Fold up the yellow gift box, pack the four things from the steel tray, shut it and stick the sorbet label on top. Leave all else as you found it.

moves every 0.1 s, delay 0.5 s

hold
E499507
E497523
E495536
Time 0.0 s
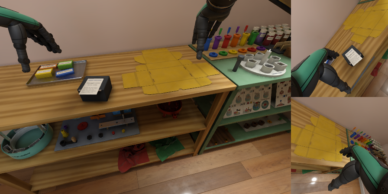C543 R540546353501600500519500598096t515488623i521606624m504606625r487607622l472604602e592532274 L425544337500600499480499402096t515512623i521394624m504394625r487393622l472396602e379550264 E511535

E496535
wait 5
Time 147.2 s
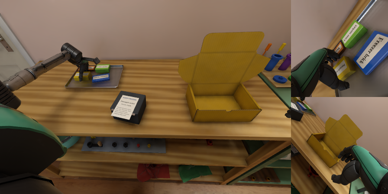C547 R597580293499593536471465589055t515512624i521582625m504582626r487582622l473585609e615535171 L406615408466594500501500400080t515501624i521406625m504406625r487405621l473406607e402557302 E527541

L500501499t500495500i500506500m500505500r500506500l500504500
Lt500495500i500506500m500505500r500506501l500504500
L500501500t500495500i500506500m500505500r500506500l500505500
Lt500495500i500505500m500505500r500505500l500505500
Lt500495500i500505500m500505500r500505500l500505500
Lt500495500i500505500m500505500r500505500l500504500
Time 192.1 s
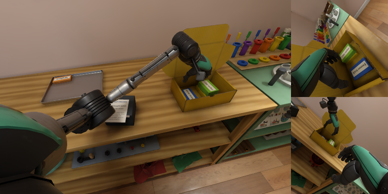C547 R597580293499593536471465589055t515512624i521582625m504582626r487582622l473585609e615535171 L545592361493594534403501477071t515497625i521410626m504410626r487410622l473411609e451580310 E527541

L444499496499495501500
L444499496499490501500
L445499497499486500500
L445500498500483500500
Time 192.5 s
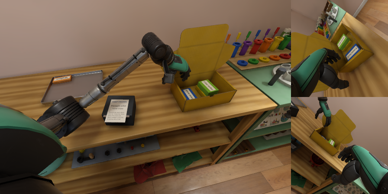C547 R597580293499593536471465589055t515512624i521582625m504582626r487582622l473585609e615535171 L522591358493594534403501477071t515497625i521410626m504410626r487410622l472408608e430581306 E527541

L445500499500483501500
L445500500499483501500
L445500501499483500500e473493469
L445501502500482500500e482504467
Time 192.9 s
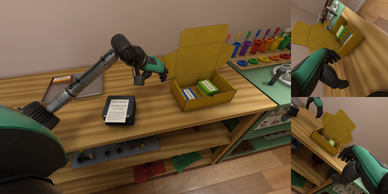C547 R597580293499593536471465589055t515512624i521582625m504582626r487582622l473585609e615535171 L499590356489594533405500468071t515496625i521410626m504410626r487410622l472408608e410577298 E527541

L444502503500482501500e490511468
L444502505499482501500
L444502506499483501500
L444502508500483501500
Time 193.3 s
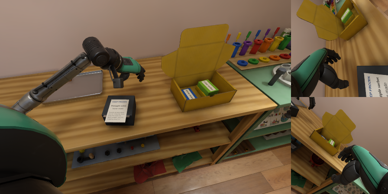C546 R597580293499593536471465589055t515512624i521582625m504582626r487582622l473585609e615535171 L476590356482594529416501446071t515496625i521410626m504410626r487410622l472408608e396572286 E527541

L444503509500482501500
L444503511500482501500
L445503512499482501500
L445503514499483500500
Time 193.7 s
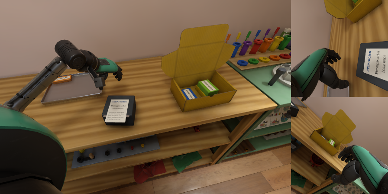C546 R597580293499593536471465589055t515512624i521582625m504582626r487582622l473585609e615535171 L453590357476594524431501427071t515496625i521410626m504410626r487410622l472408608e393577273 E527541

L446504516500483500500
L447505519500483501500
L448505521500482501500e497493508
L449505524500482501500e497491512
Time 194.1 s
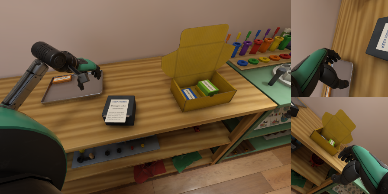C546 R597580293499593536471465589055t515512624i521582625m504582626r487582622l473585609e615535171 L431591361471594517451500413071t515496625i521410626m504410626r487410622l472408608e393580267 E527541

L450506526501483501500e497489516
L453507530501483500500
L456508533500483500500
L459509538500483500500
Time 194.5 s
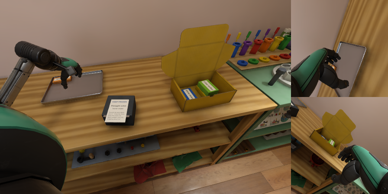C546 R597580293499593536471465589055t515512624i521582625m504582626r487582622l473585609e615535171 L409593368467594508474499404071t515496625i521410626m504410626r487410622l472408608e393579269 E527541

L463511539501483501500
L471513537501485501500
L478515534501487501500
L483514529501489501500
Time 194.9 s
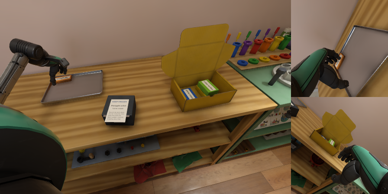C547 R597580293499593536471465589055t515512624i521582625m504582626r487582622l473585609e615535171 L389596379467594500498499400071t515496625i521410626m504410626r487410622l472408608e392573277 E527541

L490508517501493501500e514494520
L497503507
L500500501
L501501500501500500500
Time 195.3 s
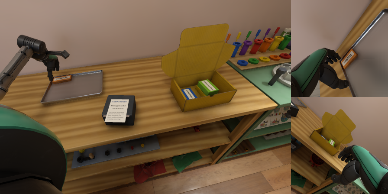C547 R597580293499593536471465589055t515512624i521582625m504582626r487582622l473585609e615535171 L376601394467594492520498402071t515496625i521410626m504410626r487410622l472408608e396564292 E527541

L500500500
L500502501t500498500i500502500m500503500r500503500l500503501
L502509503500501500500t500496500i500504500m500505500r500505500l500505501
L504516505500502500500
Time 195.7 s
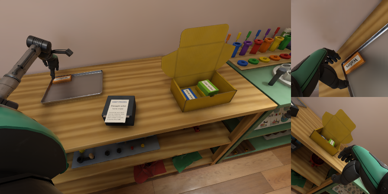C546 R597580293499593536471465589055t515512624i521582625m504582626r487582622l473585609e615535171 L372604400467594490528499404071t515496625i521410626m504410626r487410622l472408608e400563297 E527541

L504520504500503500500t500496500i500504500
L503519503501503500500t500499500i500500499m500501499
L501513501t500494500i500503500m500503499
L500506500t500499500i500501500m500501500
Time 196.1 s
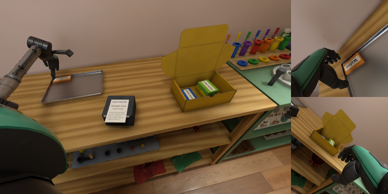C546 R597580293499593536471465589055t515512624i521582625m504582626r487582622l473585609e615535171 L373605401467594490528500404069t515496625i521411626m504412626r487411622l472409609e400564298 E527541

Lt500494500i500504500m500502500
L500500500t500501500i501500500m500499500
Li500499500
hold
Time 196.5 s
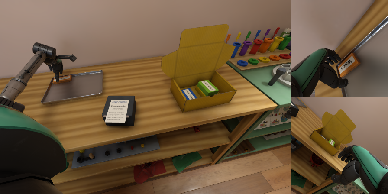C546 R597580293499593536471465589055t515512624i521582625m504582626r487582622l473585609e615535171 L374612402467594492525500403062t515492625i521415625m504416625r487415622l472413609e402566298 E527541

hold
hold
hold
L499500499
hold
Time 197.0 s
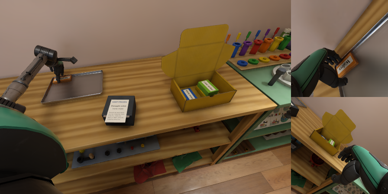C546 R597580293499593536471465589055t515512624i521582625m504582626r487582622l473585609e615535171 L374613402467594492525501403059t515490625i521416625m504416625r487415622l472413609e402566298 E527541

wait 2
L500500500
L500501500
L500502500
L500503500
L501503498
L502502495
L502501493
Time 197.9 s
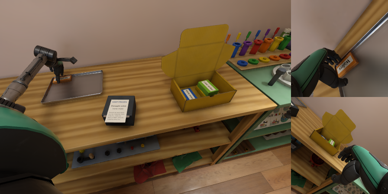C546 R597580293499593536471465589055t515512624i521582625m504582626r487582622l473585609e615535171 L374613402467594492525501403059t515490625i521416625m504416625r487415622l472413609e402566298 E527541

L502501492
L502502492
L502502492i500501500
L502502492
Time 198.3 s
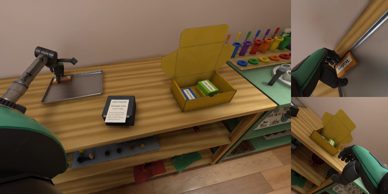C546 R597580293499593536471465589055t515512624i521582625m504582626r487582622l473585609e615535171 L374615401467594492525501403059t515490625i521416625m504416625r487415622l472413609e401567297 E527541

L502502492
L502502494i501502500
hold
Li501503500
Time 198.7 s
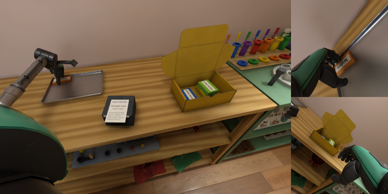C546 R597580293499593536471465589055t515512624i521582625m504582626r487582622l473585609e615535171 L375615398467594493525501403060t515490625i521414625m504416625r487415622l472413609e398568293 E527541

hold
L500500500500500500500
L500499501i501503500
L501497503498500500500
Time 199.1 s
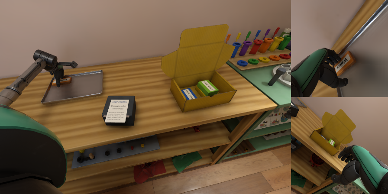C546 R597580293499593536471465589055t515512624i521582625m504582626r487582622l473585609e615536171 L375615396467594493525501403060t515490625i521414625m504416625r487415622l472413609e397568291 E527541

L503497506498501499500i500502500
L504498508
L503500506499500500500i499499500
L501499503i499498500
hold
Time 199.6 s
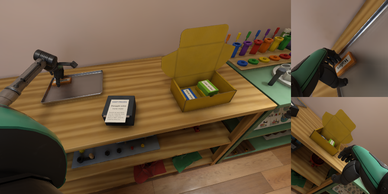C546 R597580293499593536471465589055t515512624i521582625m504582626r487582622l473585609e615535171 L376615396467594492525501403058t515490625i522417625m504416625r487415622l472413609e397567292 E527541

hold
hold
L500500501
L500502502501501500500
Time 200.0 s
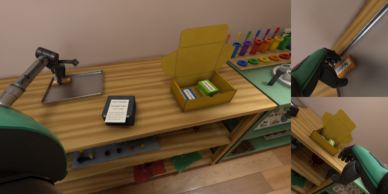C546 R597580293499593536471465589055t515512624i521582625m504582626r487582622l473585609e615535171 L377614399467594491525499403058t515490625i521417625m504416625r487415622l472413609e399567295 E527541

L500503502
L500503502501502500500
L500503502
L500504500
L500505500
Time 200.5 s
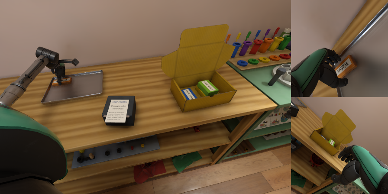C546 R597580293499593536471465589055t515512624i521582625m504582626r487582622l473585609e615535171 L377615399467594491524499403059t515490625i521416625m504416625r487415622l472413609e400567295 E527541

L500505500
L500505500
L500505500
L500505500
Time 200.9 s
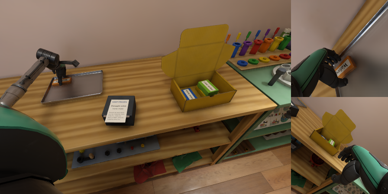C546 R597580293499593536471465589055t515512624i521582625m504582626r487582622l473585609e615535171 L377616400467594493522500403059t515490625i521416625m504416625r487415622l472413609e400568295 E527541

L500504500
L500500500i501499500
hold
hold
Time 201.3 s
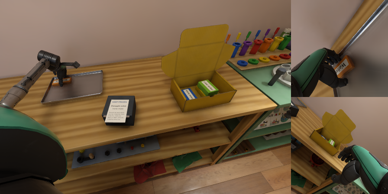C546 R597580293499593536471465589055t515512624i521582625m504582626r487582622l473585609e615535171 L377618400467594493522500403059t515490625i521416625m504416625r487415622l472413609e401569295 E527541

hold
hold
Li501499501
Lt500499500i500502501m500502500r500502500l500502500
